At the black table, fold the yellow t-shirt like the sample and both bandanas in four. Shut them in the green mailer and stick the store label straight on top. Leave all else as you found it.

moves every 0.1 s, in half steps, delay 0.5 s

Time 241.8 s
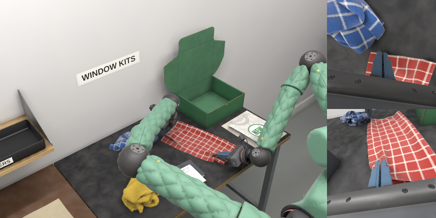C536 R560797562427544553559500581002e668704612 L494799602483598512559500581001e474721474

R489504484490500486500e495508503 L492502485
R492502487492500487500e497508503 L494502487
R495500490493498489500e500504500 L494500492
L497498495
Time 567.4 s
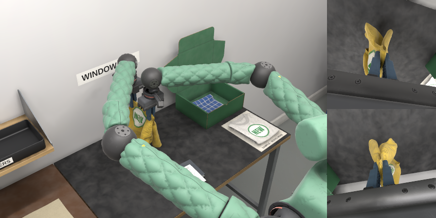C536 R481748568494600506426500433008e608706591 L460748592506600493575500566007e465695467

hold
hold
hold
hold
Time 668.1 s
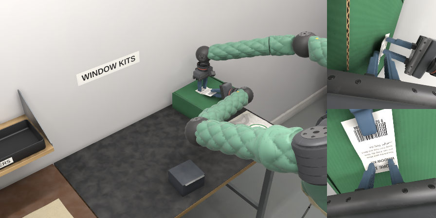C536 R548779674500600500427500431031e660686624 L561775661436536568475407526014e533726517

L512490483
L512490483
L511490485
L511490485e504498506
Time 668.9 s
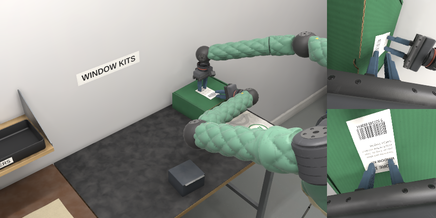C536 R548779674500600500427500431031e660686624 L567774655436536568475407526014e532728515

hold
L501496496
hold
hold
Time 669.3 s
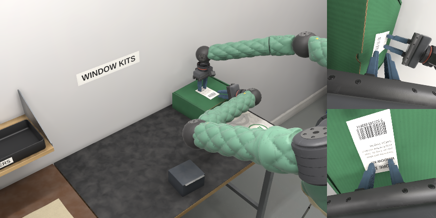C536 R548779674500600500427500431031e660687624 L569772652436536568475407526014e531727515

R501500496 L503490484500500500507
R501496496 L506484470502500501518
R501490496502500501500 L506476451
R502486494 L504472438501500503516
R504486493 L500468430503502503500e463494471
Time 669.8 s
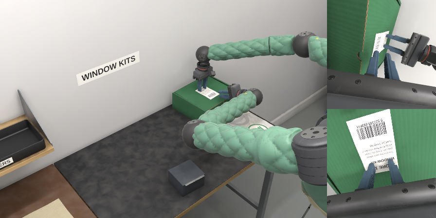C536 R548779674500600500427500431031e660687624 L570771652436536568475407526014e530727515

R505490491 L497470432503504503508
R510494489 L490470434503504503500
R513496485 L486474434501504503508
R516496484 L482474435501504503500
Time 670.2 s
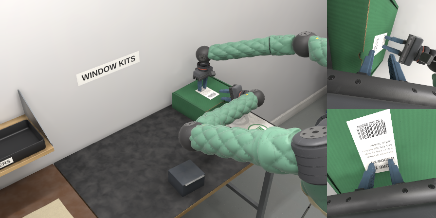C536 R549778674500600500427500431031e661686625 L571767641436535568476406525040e525727510

R515496482 L482476433503504503508e455490458
R514496484 L480476432503504503500e456488456
R511498485 L480476434503506503508e456488454
R509498486 L475476435504506501500e456488449
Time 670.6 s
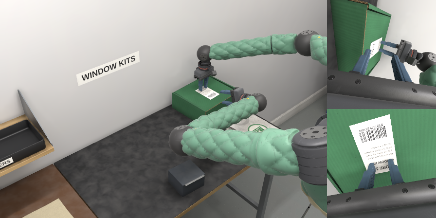C536 R550778672500600501427500431031e664685626 L569762630437533571478405524056e516726502

R508500488 L475478435502506501508
R508502490 L475480435501506503500
R508504490 L476480437503506503505
R507504492 L479484449
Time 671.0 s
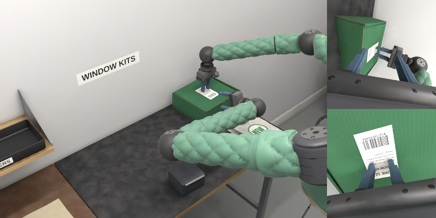C536 R553778670500600501427500431031e668685627 L565758616439530574481405523072e505723492

R506502494 L483488461502502501500e478488470
L492494479
hold
hold
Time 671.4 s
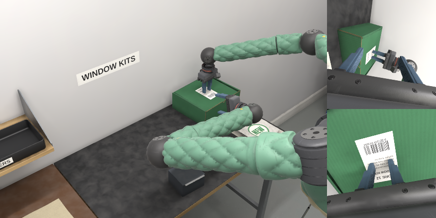C536 R554779668500600500427500431031e670685627 L560754603442528577483404523085e496721481

hold
hold
R499498496
R499502497
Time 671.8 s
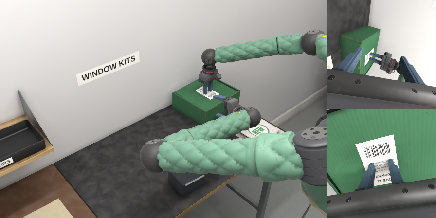C536 R555780667500600500427500431031e671686627 L558753599443527578484404522085e493719477

R501506498
hold
hold
hold
hold
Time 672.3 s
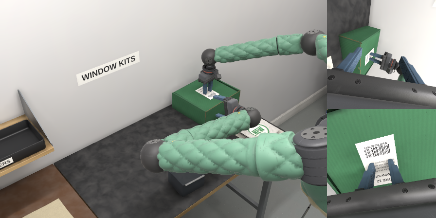C536 R555780667500600500427500431031e670686627 L558753599443527577484404522085e493719477

hold
hold
hold
R501504498
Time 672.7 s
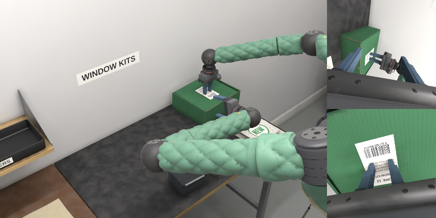C536 R555780667500600500427500431031e670686627 L558753599443527577484404522085e493719477

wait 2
R501496496
R503494497
R504490495
R507488492500498500500
R511488485
R517492480
R518496477
R520498477
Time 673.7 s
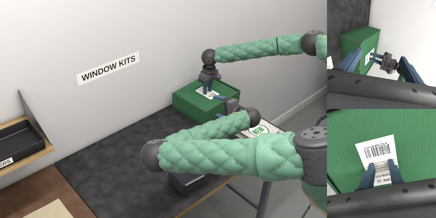C536 R555780667500600500427500431031e671686627 L557753599443528577484404522085e493719477

R518500478 L499498497
R515502482
R511504487
R508502490
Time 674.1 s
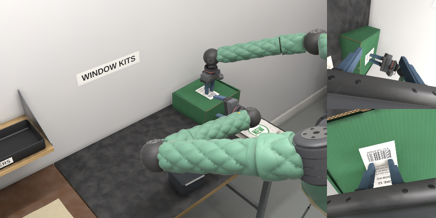C536 R559778664500600500428500431031e675685628 L558753599443527577484404522085e493719477

R504500493
hold
hold
hold
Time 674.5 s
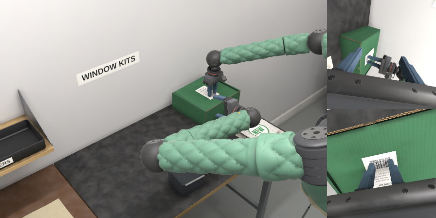C536 R561780661500600500428500431031e679685629 L558753599443527577484404522085e493719477

R499498497
R499502497
R501504498
R501506496
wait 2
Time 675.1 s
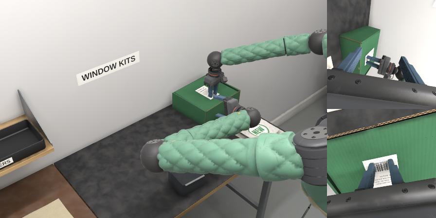C536 R562780660500600500428500431031e679686629 L558753599443527577484404522085e493719477

hold
hold
hold
hold
hold
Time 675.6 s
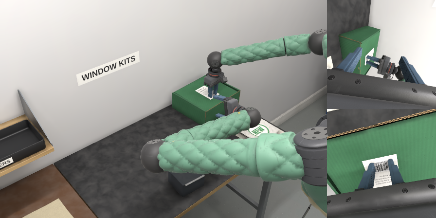C536 R562780660500600501428500431031e679686628 L558753599443527577484404522085e493719477

R501504496
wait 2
R501488496
R499476496498502499505
R499458497
R504444495498502499510
R510436495
R516436495501500498509e501476503
R523438495e505474504
R525440494500500500510e511480504
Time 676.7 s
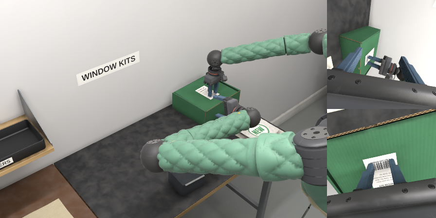C536 R562776660500600500427500431036e680684629 L557753599443528577484404522085e493719477

R530444493e518482504
R532442494500500500509
R531446489
R532446487498500499509
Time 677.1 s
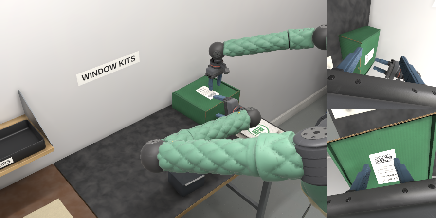C536 R565764660500600500427500431054e685678630 L558753599443527577484404522085e493719477

R533448483
R535450484500500500508
R536452480
R538454481501500498505
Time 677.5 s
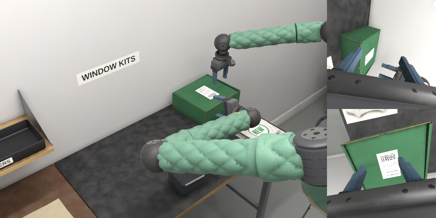C536 R571753659500600500427500431073e693672631 L558753599443527577484404522085e493719477

R532460481e517488499
R523472487e506492500
R511484491e496494501
R504494495e487504500
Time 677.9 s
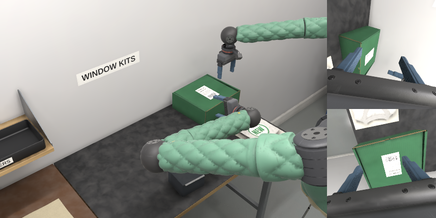C536 R578743656500600500427500431090e702668631 L558753599443527577484404522085e493719477

hold
hold
hold
hold
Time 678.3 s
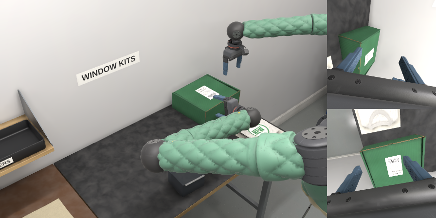C536 R583738653500600500427500431095e707665631 L558753599443527577484404522085e493719476

hold
hold
hold
hold
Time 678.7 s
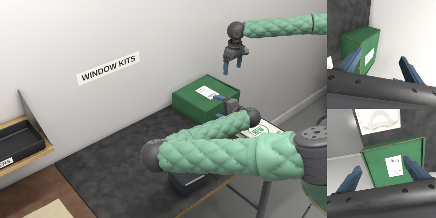C536 R583737653501600499427500431095e707665631 L558753599443527577484404522085e493719477

hold
hold
hold
hold
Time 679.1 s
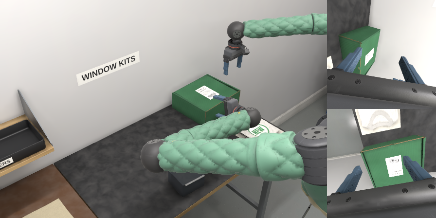C536 R583737653501600499427500431095e707665631 L558753599443527577484404522085e493719477

hold
hold
hold
hold
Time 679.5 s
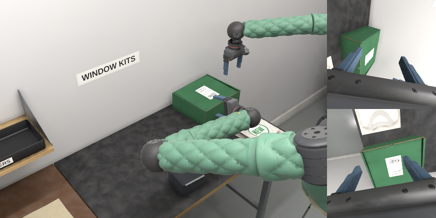C536 R583737653501600499427500431095e707665631 L558753599443527577484404522085e493719477

done
